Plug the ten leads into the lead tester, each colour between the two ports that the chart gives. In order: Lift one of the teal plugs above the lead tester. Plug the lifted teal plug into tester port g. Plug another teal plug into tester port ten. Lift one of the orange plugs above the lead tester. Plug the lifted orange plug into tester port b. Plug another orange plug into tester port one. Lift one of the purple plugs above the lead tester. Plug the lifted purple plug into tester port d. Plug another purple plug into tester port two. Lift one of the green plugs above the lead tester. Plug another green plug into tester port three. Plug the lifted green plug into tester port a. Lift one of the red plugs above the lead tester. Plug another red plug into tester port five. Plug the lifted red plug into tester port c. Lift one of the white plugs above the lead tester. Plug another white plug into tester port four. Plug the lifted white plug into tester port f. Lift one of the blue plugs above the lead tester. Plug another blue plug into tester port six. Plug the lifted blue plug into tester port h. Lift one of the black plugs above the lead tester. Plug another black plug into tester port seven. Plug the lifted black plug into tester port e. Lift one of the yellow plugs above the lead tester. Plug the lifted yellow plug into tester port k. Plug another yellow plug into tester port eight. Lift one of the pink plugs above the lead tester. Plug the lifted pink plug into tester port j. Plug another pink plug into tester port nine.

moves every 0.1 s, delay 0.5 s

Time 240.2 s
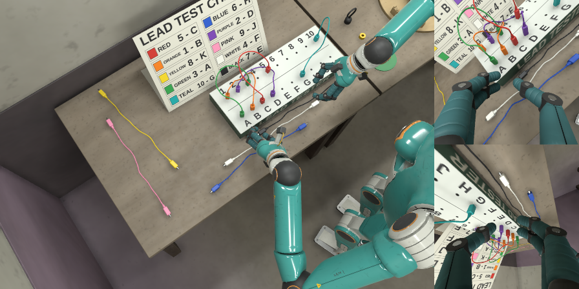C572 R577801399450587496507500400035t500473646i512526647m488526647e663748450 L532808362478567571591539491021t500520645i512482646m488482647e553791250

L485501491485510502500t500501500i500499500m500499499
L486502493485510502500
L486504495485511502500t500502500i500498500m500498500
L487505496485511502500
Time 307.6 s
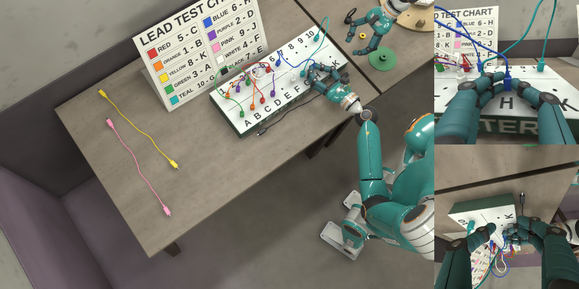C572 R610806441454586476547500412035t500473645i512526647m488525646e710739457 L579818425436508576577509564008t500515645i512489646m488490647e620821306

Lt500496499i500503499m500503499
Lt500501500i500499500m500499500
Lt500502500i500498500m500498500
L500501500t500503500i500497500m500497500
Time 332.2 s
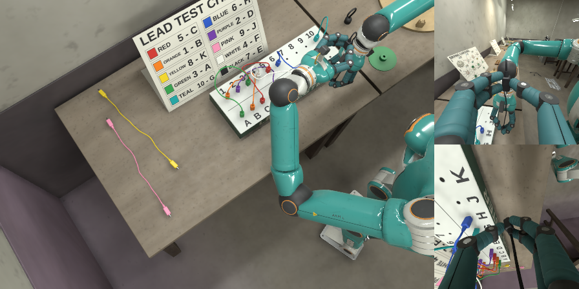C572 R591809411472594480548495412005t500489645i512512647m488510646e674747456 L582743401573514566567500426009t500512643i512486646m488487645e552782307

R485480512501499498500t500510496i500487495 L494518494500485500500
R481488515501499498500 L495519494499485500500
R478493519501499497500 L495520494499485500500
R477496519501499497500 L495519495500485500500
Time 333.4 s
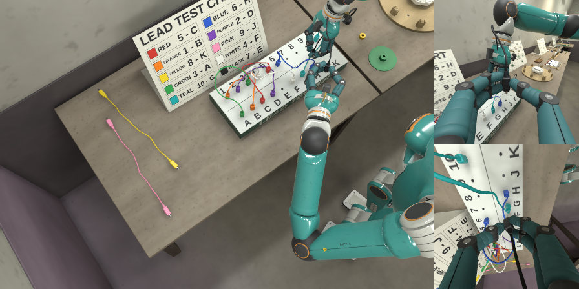C572 R571791428482597481552492415005t500489645i512512647m488509646e656738450 L575765395521515597598500479009t500512643i512486646m488487645e563800279

R492520508t500509496m500496499 L496538497500485501500
R497527504 L496538498499485500500
R499529501i500488495 L496537499499485500500t500492497i500506498m500505499
R499527500 L497534500500486500500
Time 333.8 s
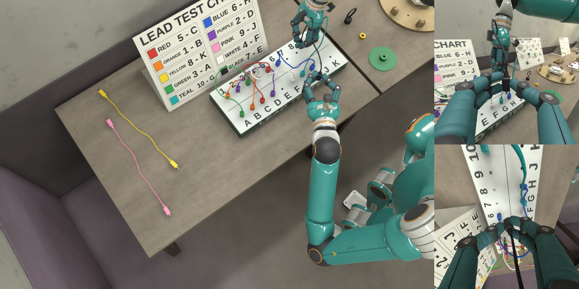C572 R561791436486597481553491416004t500489645i512512647m488509646e645738443 L572776394499515599600499501009t500512643i512486646m488487645e575810276

R498524500 L497530499500487500500e546507503
R499520500 L498524499500490500500
R499516500 L499518500500492500500
R500511501 L499512500500494500500
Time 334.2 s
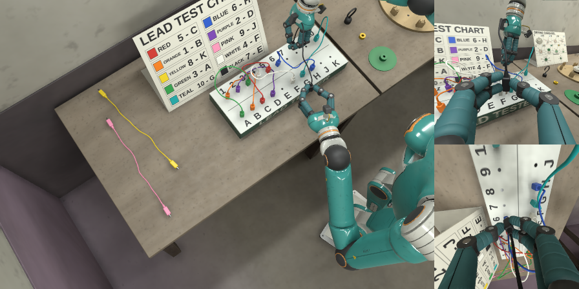C572 R558800438487597481554491416004t500489645i512512647m488509646e639742438 L569793392477516596597500524009t500512643i512486646m488487645e598821274

R500507500 L499508500499496500500
hold
hold
R500500500
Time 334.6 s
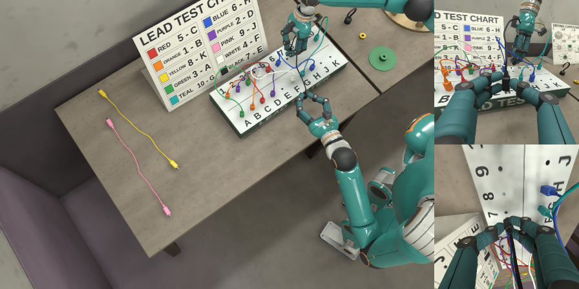C572 R557810438487597481554491416004t500489645i512512647m488509646e639748437 L568805392461515591592500540009t500512644i512486646m488486646e617824275

Li500507498m500507498
hold
R500501499500500498500
R499502499500500497500
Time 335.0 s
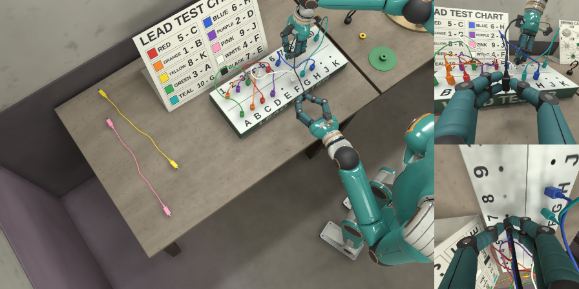C572 R557812438487597482554491416004t500489645i512512647m488509646e638750437 L567807392456516588590500544009t500512644i512486646m488486646e624824277

R499503499500500498500
R500503500
hold
hold
hold
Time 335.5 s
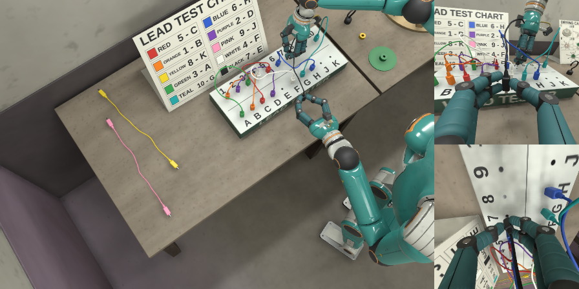C572 R557813438488598482554491416004t500489645i512512647m488509646e638750436 L567807392456516588590500544009t500512644i512486646m488487646e624824277

R500501499
hold
R501503500
R500504500
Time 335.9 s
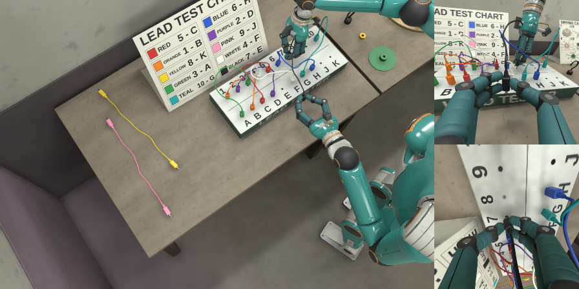C572 R557814438489598482553490416004t500489645i512512647m488509646e636750435 L567807392456516588590500544009t500512644i512486646m488487646e624824277

R500503500
hold
Ri500487494
Rt500511496i500486494m500495498
Rt500513494i500484493m500494497
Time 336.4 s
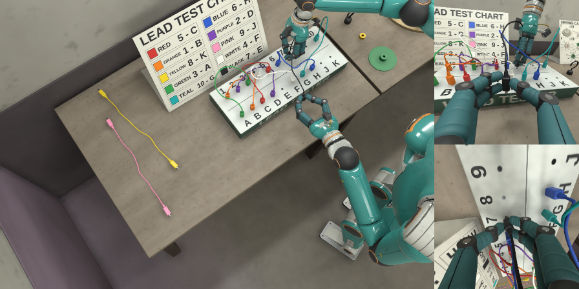C572 R557815438489598482553490416004t500489645i512512647m488509646e637750435 L567807392456516588590500544009t500512644i512486646m488487646e624824277

hold
Rt500514494
R500502500t500511496i500486494m500496499
R500503499t500509496i500487494m500497499
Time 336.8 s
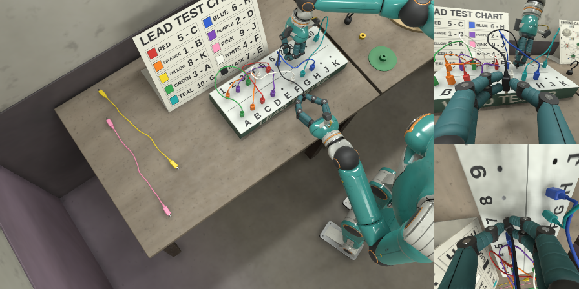C572 R557815438489598482553490416004t500489645i512512647m488509646e636751435 L567807392456516588590500544009t500512644i512486646m488487646e624824277

R500504499t500510496i500486494m500496499
R500505499t500512495i500485493m500495498
R500507499t500514493i500483492m500493497
R500507499
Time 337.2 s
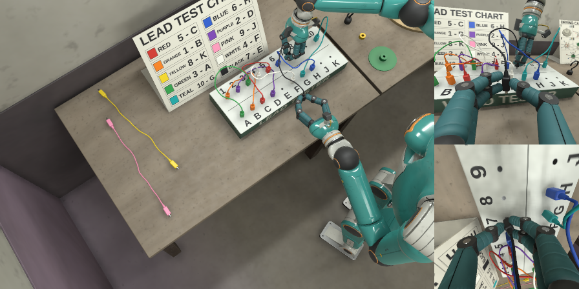C572 R557815438489598482553490416004t500489645i512512647m488508645e636751435 L567808392456516588590500544009t500512644i512486646m488487646e624824277

R500508500t500514494e498500498
R500508500m500494498
R500508499
R501508499
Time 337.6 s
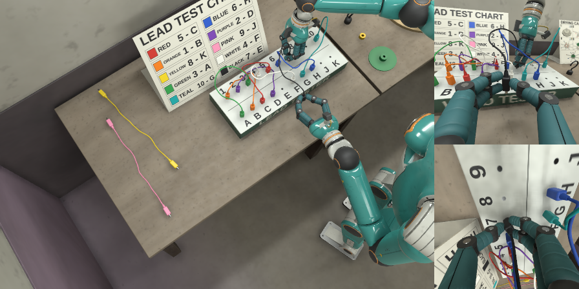C572 R557816438489598482553490416004t500489645i512512647m488508646e636751435 L567807392456516588590500544009t500512644i512486646m488487646e624824277

R501507500 L500500501
R501507500
hold
hold
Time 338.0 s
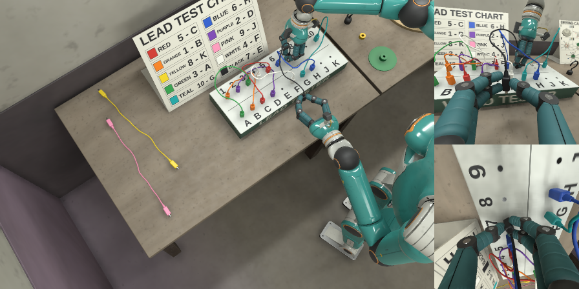C572 R557817438489598482553490416003t500490644i512512646m488508645e636751434 L568807392456516588590500544009t500512644i512486646m488487646e624824277

R501505499
R501503499
R500500500
R500498500
R500498500
Rt500512495i500485494m500497499
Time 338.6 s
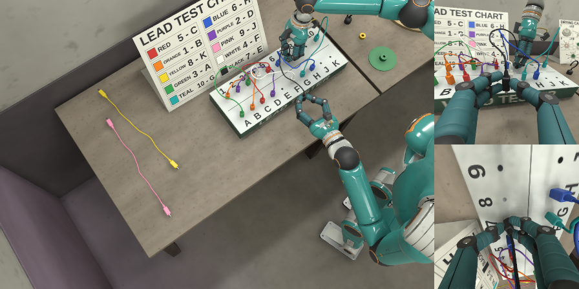C572 R557817438489598482553490416003t500489644i512512646m488508645e636751434 L568808392456516588590500544009t500512644i512486646m488487646e624824277

Rt500513494i500484493m500496498
Rt500514493i500483492m500495497
hold
hold
R501500500t500510495i500487494m500496498
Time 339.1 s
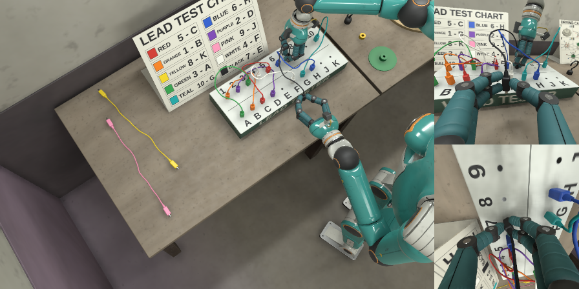C572 R557817438490598482553490416003t500489645i512512646m488508646e636751434 L567808392456516588590500544009t500512644i512486646m488487646e624824278

Rt500503499i500495499m500499500
Rt500499500i500501500m500501500 Lm500508497
Rt500498500i500502500m500502500
Rt500497500i500503500m500504500
Rt500496500i500504500m500505500
Rt500491500i500508499m500511500
R500501500t500493500i500506499
Ri500504500m500507501
hold
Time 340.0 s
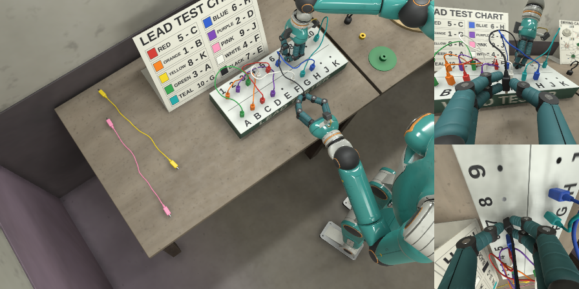C572 R557817438489598482553490416007t500487645i512514647m488509646e636751434 L567807392456516588590500544009t500513644i512486646m488487646e624824278

R500500500
R501496500
R501491500
R501481501
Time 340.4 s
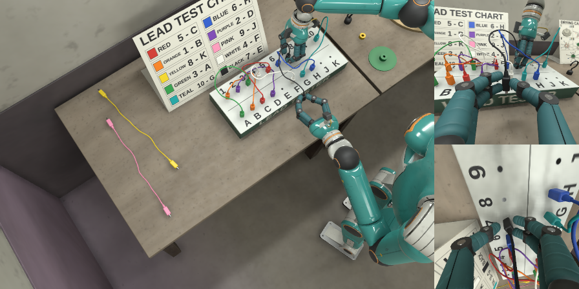C572 R557817438489598482553490416022t500480645i512520646m488518646e636751434 L568808392456516588590500544009t500513644i512486646m488487646e624824278

R502473501t500499500
R506467499500502501500
R511466495499503503500t500498500i500501500m500502500
R519470490499505505500e534485527
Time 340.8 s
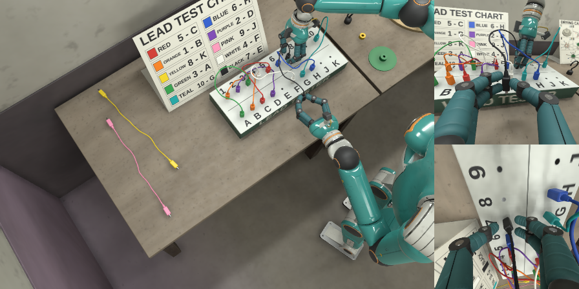C572 R557816438489598482553490416026t500478645i512521647m488521647e636750435 L568808392456516588590500544009t500513644i512486646m488487646e624824278

R523477485499507507500e540488527
R516487488499505505500i500501500 Le492500496
Le486500493
R501501498499500500500t500499500i500502500m500501500 Le486500493
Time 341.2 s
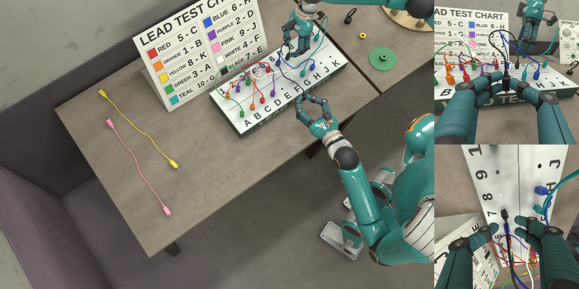C572 R559804438488598482552491415027t500477645i512521647m488521647e639745438 L567808392456516588590500544009t500513644i512486646m488487646e624824278

R510495492499503503500 L498500501501499500500
R523489484499507507500 L497500503501498501500
R531493479499508509500 L496502507500496502500
R532499476498507508500 L492502511501493503500
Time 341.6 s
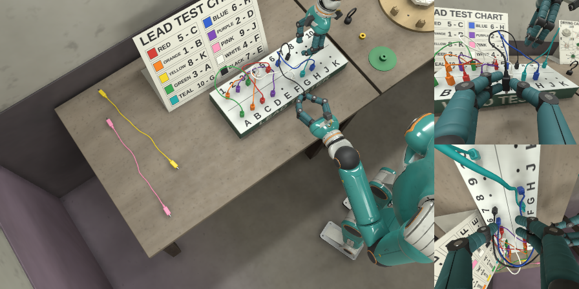C572 R566795434479596483546494411029t500476645i512522647m488523647e653740448 L568807392456516589590500544009t500513644i512486646m488487646e623824277

R532505475498507507500e538499511 L489504513501491502500
R531506476498506507500e535498508 L490504512501492502500
R521504484499504505500 L495502508500495502500e507499513
Le493500501
